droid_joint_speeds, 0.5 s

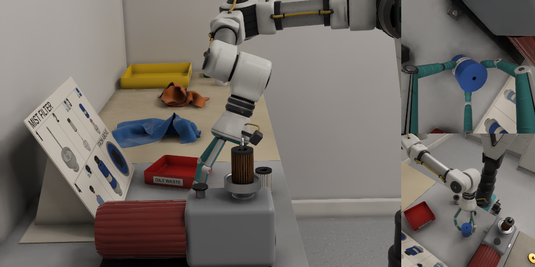R joints 90 19 -98 104 -116 69 -93, 515 110 51, 35 21 -91, 93 2 36, 54, tips 0 -33 199, 30 17 199, -29 17 199. Torso joints 313. Camera 508 1305 577, 1 -96 -30, -100 0 -3

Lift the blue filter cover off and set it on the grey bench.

[0.01, 0.00, 0.01, 0.00, 0.01, 0.01, 0.00, 0.64, 0.000, -0.048, 0.008, 0.052, 0.032, 0.012, -0.056, 0.036, 0.014, 0.000]
